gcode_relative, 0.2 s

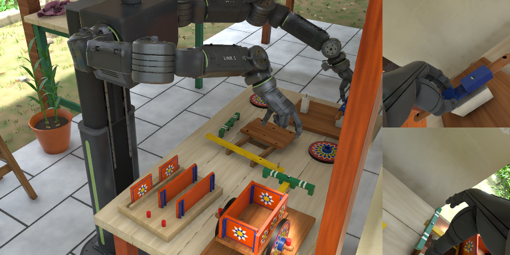R 568 -16 235, 0 0 -100, 100 0 0, 81, tips 13 -11 103, 20 89 104, 5 90 105, -9 33 56, -18 32 50. L 627 491 103, 2 -8 -100, -100 -3 -2, 17, tips 13 -24 104, 19 -53 105, 5 -53 105, -9 -35 50, -18 -34 46. Base. Camera 919 -978 872, -47 70 -54, 83 55 0

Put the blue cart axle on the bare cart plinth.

T2 G91 G1 X-0.4 Y0.6 Z-5.6 A0.0 B0.0 C0.0 S1.8
